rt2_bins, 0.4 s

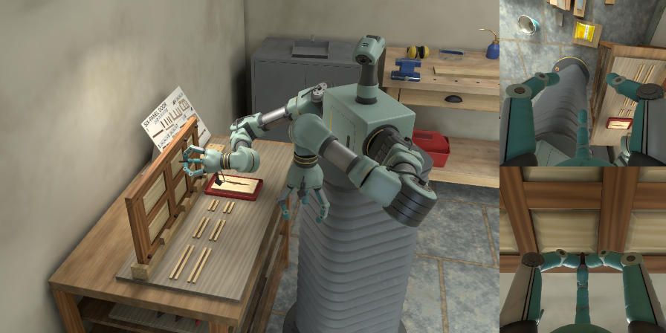R 573 -280 1106, 81 -57 -14, 55 67 49, 10, tips 0 -13 131, 11 6 131, -11 6 132. L 372 292 1235, 0 0 -100, 100 0 0, 80, tips 0 48 146, 41 -24 147, -41 -24 147. Base. Camera 823 1202 2012, -27 -80 -53, -94 33 -3

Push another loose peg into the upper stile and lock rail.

0 151 148 148 117 112 129 255 128 128 128 128 128 128 128 128 128 128 129 128 128 128 128 112 128 128 128 128 128 128 128 128 128 128 128 128
